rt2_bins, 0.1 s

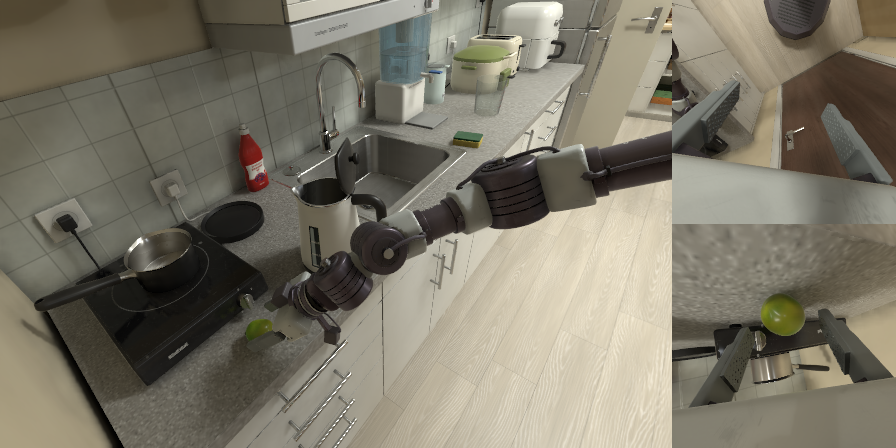R 790 -353 951, 73 -20 -65, 26 97 -1, 80. L 308 -38 1400, 0 0 -100, 0 100 0, 104. Camera 625 64 1495, 0 -79 -61, -99 7 -9

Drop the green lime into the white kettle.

0 131 128 124 128 128 128 58 128 128 128 128 128 128 0
